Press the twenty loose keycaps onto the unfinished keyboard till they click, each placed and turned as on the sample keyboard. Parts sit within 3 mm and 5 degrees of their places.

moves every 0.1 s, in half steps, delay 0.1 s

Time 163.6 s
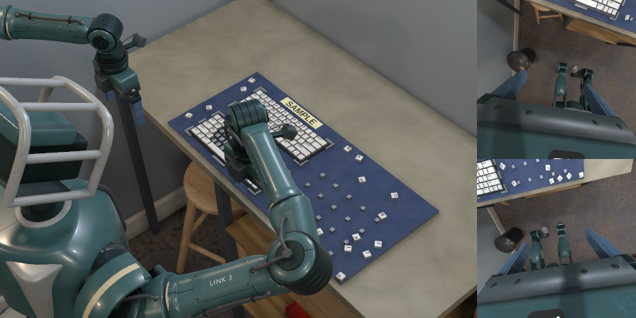C546 R491780487500600499564500423110e510735415 L419775554499600501564501423110e345719563

hold
B501500497
B503500488
B506501476
B509501463
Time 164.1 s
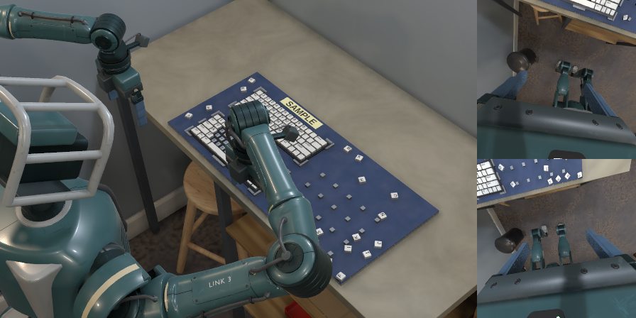C546 R493779485500600499562499421110e509735412 L423775554499600501561501421110e349719565

B512502452
B515502442
B517502434
B519501427
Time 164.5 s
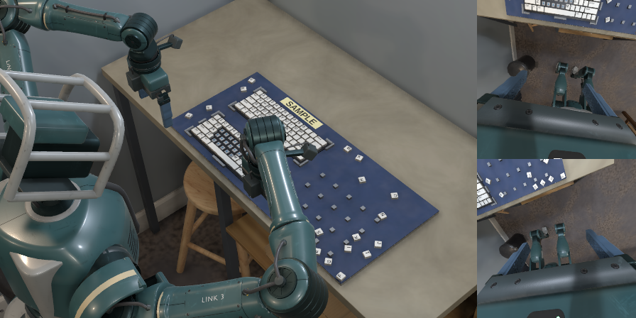C546 R501779473500600499548499412110e506735398 L443775552499600501548501412110e372719575

B520501422
B521501420
B520502419
B520502420
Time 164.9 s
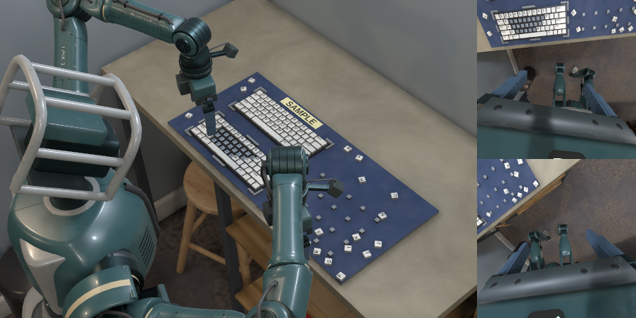C546 R509780453500600500527500404110e496735379 L471775544499600501526501404110e407718582

B519501424
B518501430
B516501436
B514502445
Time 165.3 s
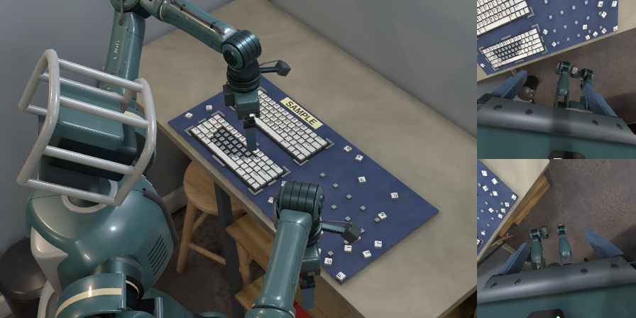C546 R512780434500600500506500400110e484735364 L494775530500600501506501400110e439718581

B512501455
B509501467
B505501479
B502501491
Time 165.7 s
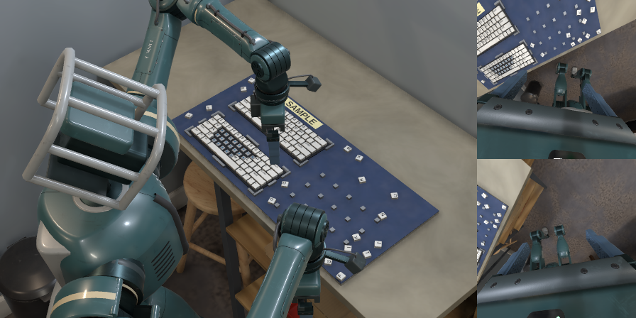C546 R512780424500600500496500400110e477735358 L504775522500600501495501400110e455718578

hold
hold
hold
hold
L489514525500488500460
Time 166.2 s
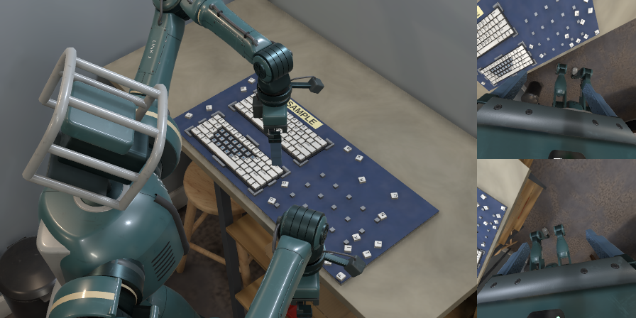C546 R512780424500600500495500400110e477735358 L504775522500600501495501400110e455719578

L479530553500476500460
L466548584500464500460
L458556599500456500460
L461552590500460500460
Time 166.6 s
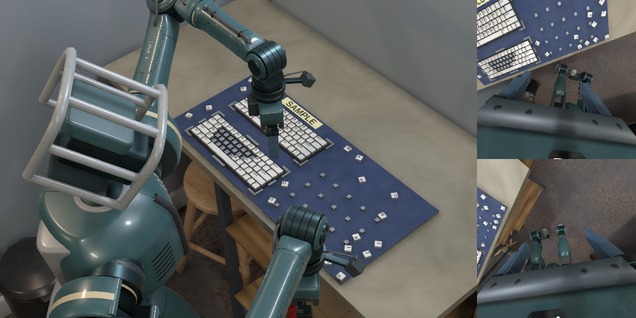C546 R512780424500600500495500400110e477735358 L499783535500600501514501401087e445733591

L469542571500468500460
L474536562502472501460
L476532553502476501460
Re500500500 L482526543502482501500e499616507
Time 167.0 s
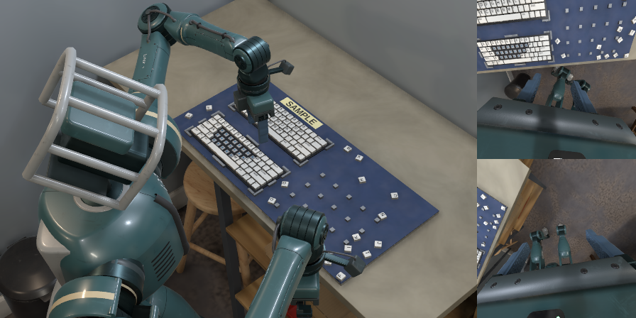C546 R512780424500600500495500400110e477735358 L493791549500600500537500407051e440763599

L487520534503484500500e487562500
L487518531504486501500e472530502
L487516528502486501500e470520501
L488514529502488501500e470518501
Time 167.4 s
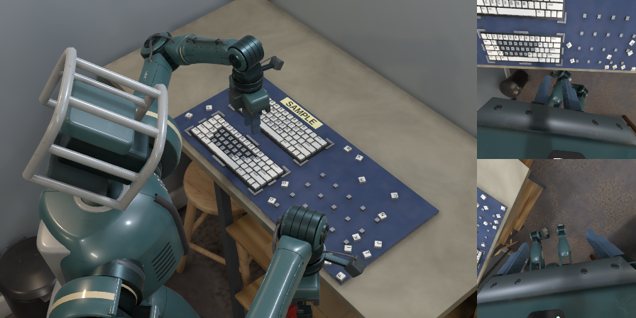C546 R512780424500600500495500400110e477735358 L490796556500600501547501411024e436773599

L488514529500488500500e470518498
L488516527500488500500e467516498
L484522534500484500500e459518496
L473538563502472501500e432534490
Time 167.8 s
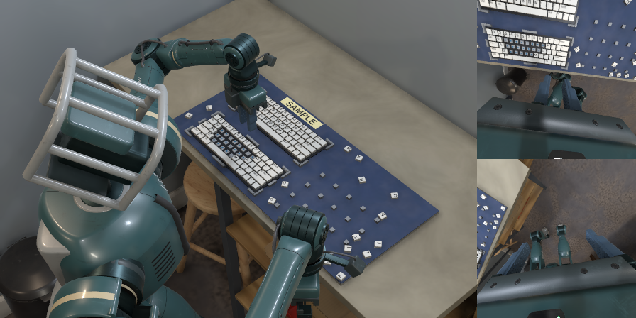C546 R512779424500600500495500400110e477735358 L487799562500600500554500416024e429777598

L461554595502458501500e406552481
L452564612501450498500e401556468
L451566613501448498500e410552463
L452564612502450501500e428540465
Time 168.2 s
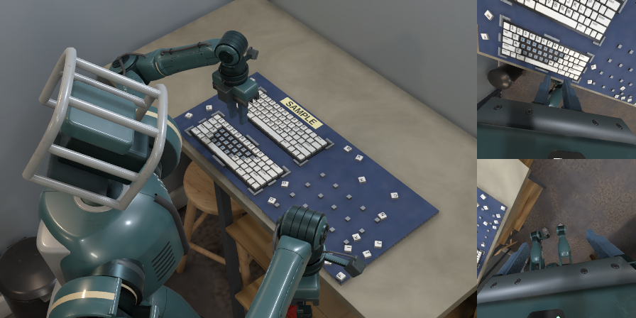C546 R512780424500600500495500400110e477735358 L479811581500600500577500436024e409787593

L452564612502450501500e439532467
L452566612501450498500e451524469
L452566612501450498500e465526473
L452566612501450498500e481526479
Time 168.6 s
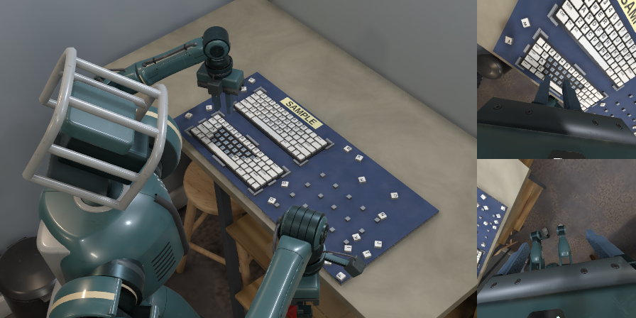C546 R512779424500600500495500400110e477735358 L469824604499600500595501468024e399793586

L456566607500452500500
L465554588500460500500
L474540567503470500500
L486524541503480500500
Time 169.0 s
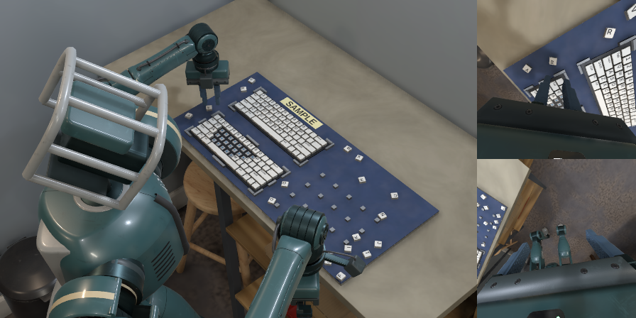C546 R512780424500600500495500400110e477735358 L460836624499600499600501498024e398796585

L495514522501490498500
hold
hold
hold
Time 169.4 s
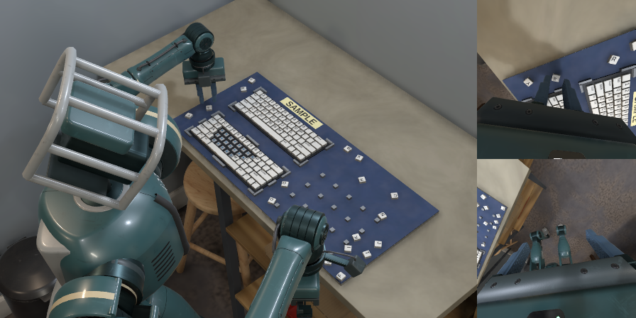C546 R512780424500600500495500400110e477735358 L459839628500600500600500505024e399797585

L500500500
hold
hold
L500514497
L500528494499500502500
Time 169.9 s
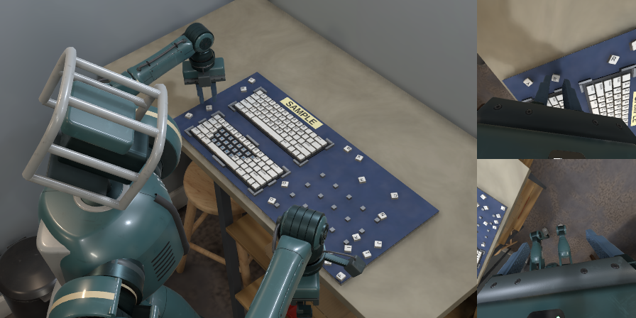C546 R512780424500600500495500400110e477735358 L459839628500600500600500505024e398797584

L500530494
L501520498
L500510500
L500504500
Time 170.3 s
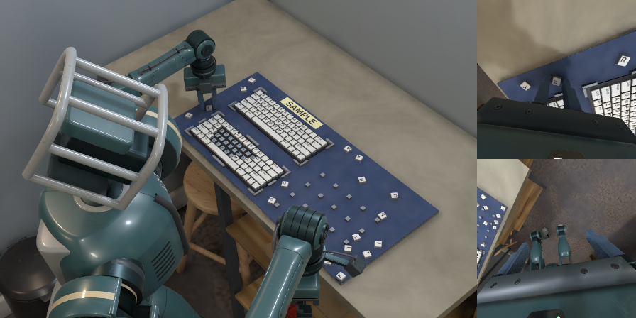C546 R512780424500600500495500400110e477735358 L458844628499600499600501505024e398798584

L500502500
hold
L500500500500500500488
hold
hold
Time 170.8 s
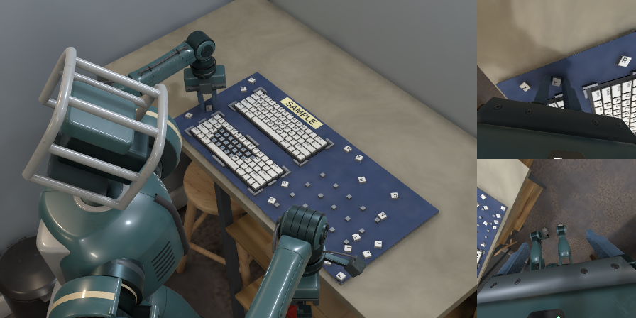C546 R512780424500600500495500400110e477735358 L458844628499600500600501505019e398798584

hold
hold
L500500500500500500496
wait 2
L500486500
L501472498500504500500
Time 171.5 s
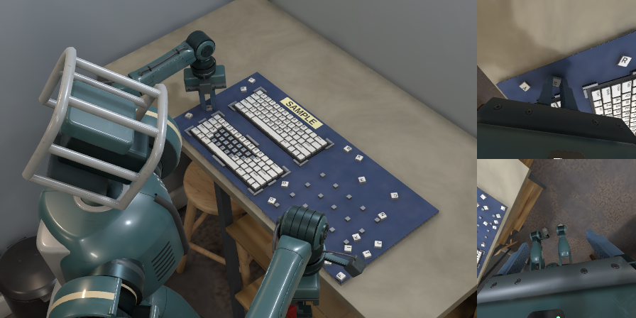C546 R512780424500600500495500400110e477735358 L458844627499600499600501505015e398798584

L504472493500524500500
L507484482500552500500
L511490475502580501500e489480504
L513492466500600503500e494494500
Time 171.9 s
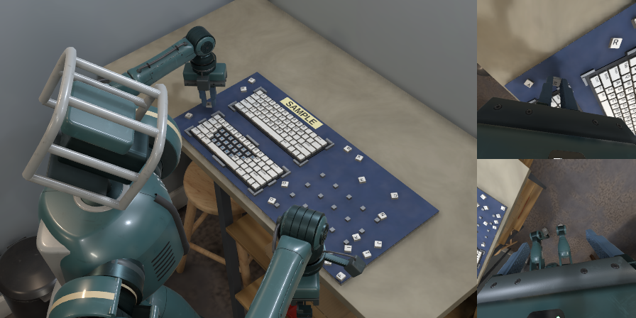C546 R512780424500600500495499400110e477735358 L460839624499600500596501471015e397795585

L513492463499610502500e496498499
L515494463497614500500
L515496463500614500500e497502497
L515498463500614500500e498506496
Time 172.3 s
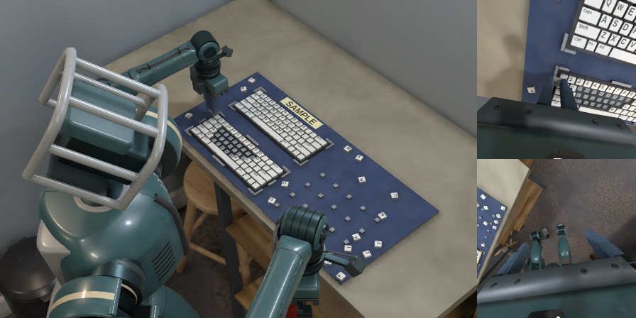C546 R512780424500600500495500400110e477735358 L463838617499600500545501411015e397795584

L515502463500612500500
L514504462499612502500e501504498
L514506462499614502500e501506498
L514506465498610499500
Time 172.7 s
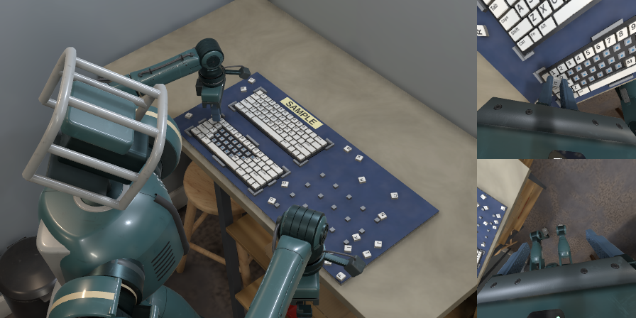C546 R512780424500600499495499400110e477735358 L466838609499600500466500406015e396796584

L512506471498592499500e500506497
L508506478498570499500e504512495
L506506487500546500500
L504504493500524500500
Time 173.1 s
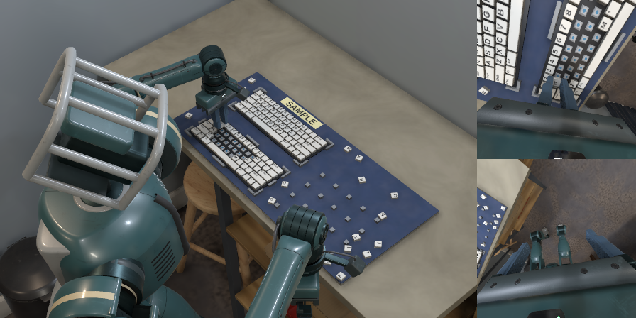C546 R512779424500600500495500400110e477735358 L468840604499600500423499436015e397797584

L501500496500510500500
hold
L500500500
hold
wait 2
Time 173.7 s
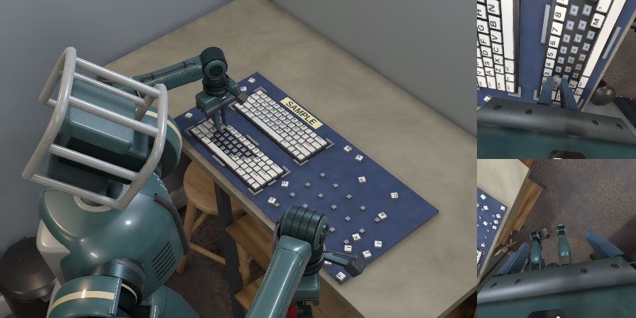C546 R512780424500600500495500400110e477735358 L468840604499600500420499440015e397796584

L499510502
L499518502
L500516500
L502506501500500500510
L500502500500500500506
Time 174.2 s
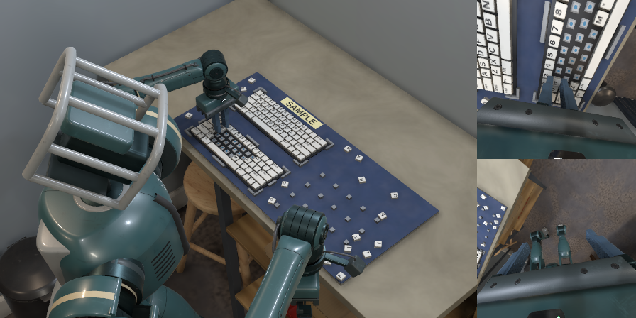C546 R512780424500600500495500400110e477735358 L468843604499600500420499440017e396797583

L500500500
L500496500
L500494500
L500496500
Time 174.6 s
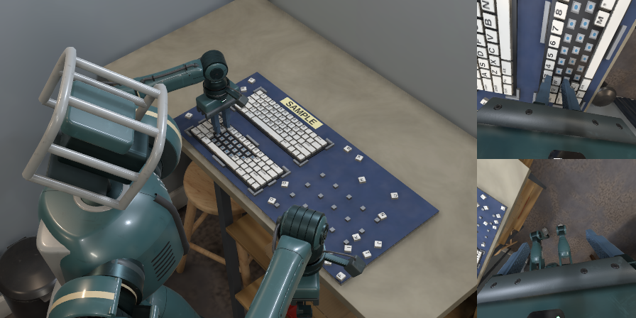C546 R512780424500600500495500400110e477735358 L468842604499600500420499440021e396797583

hold
hold
L500500500500500500479
hold
hold
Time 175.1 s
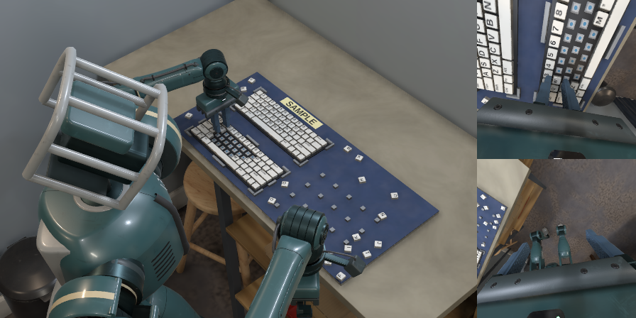C546 R512780424500600500495500400110e477735358 L468842604499600500420499440013e396797583

hold
hold
hold
L500502500
L500506500
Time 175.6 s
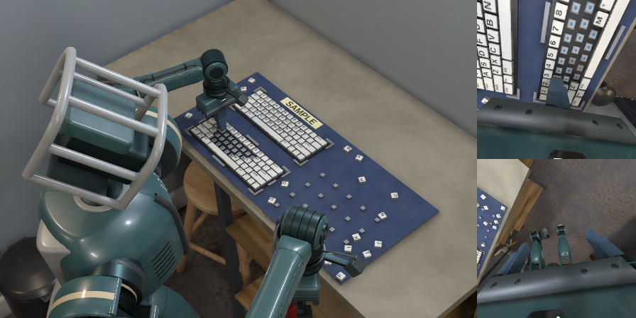C546 R512780424500600500495500400110e477735358 L468842604499600500420499440000e396797583

L500512500
L500516500
L500516500
hold
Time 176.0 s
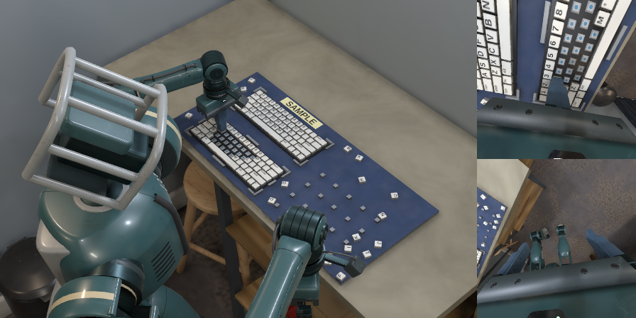C546 R512779424500600500495500400110e477735358 L468843604500600500420500440000e396797583

hold
L500498500
L501482496499498502522
L515476473500484500500
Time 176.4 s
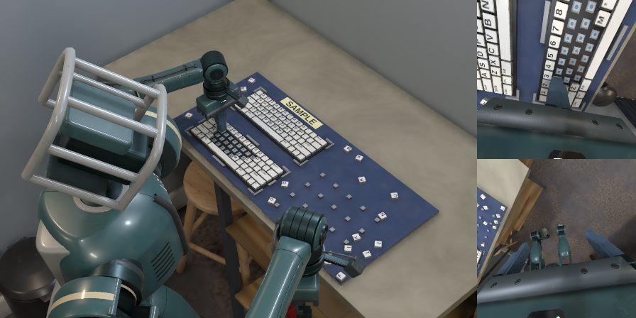C546 R512780424500600500495499400110e477735358 L468842604499600500420499440000e397797584

L529478444500466500500
L548484412500446500500
L559486390500434500500
L565486380498428499500
